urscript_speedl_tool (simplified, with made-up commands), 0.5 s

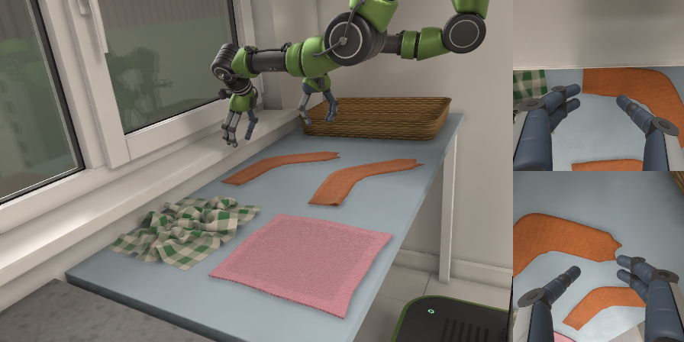R 159 321 1263, 0 100 0, 96 0 28, 51, tips 0 -35 145, 12 34 147, -12 34 147. L -87 320 1145, -22 97 11, 62 5 78, 52, tips 0 35 145, 12 -34 147, -12 -34 147. Base. Camera 1231, -4 35 94, 99 12 0

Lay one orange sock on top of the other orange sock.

right: speedl(in_tool([-0.001, 0.000, 0.071, 0.00, 0.00, 0.00]), a=5)
right: rq_move(150)
right: set_thumb([0.000, 0.000, 0.000])
right: set_index([0.000, 0.000, 0.000])
right: set_middle([0.000, 0.000, 0.000])
left: speedl(in_tool([-0.018, 0.003, 0.070, 0.00, 0.00, 0.00]), a=5)
left: rq_move(150)
left: set_thumb([0.000, 0.000, 0.000])
left: set_index([0.000, 0.000, 0.000])
left: set_middle([0.000, 0.000, 0.000])
set_base([0.000, 0.000, 0.000])
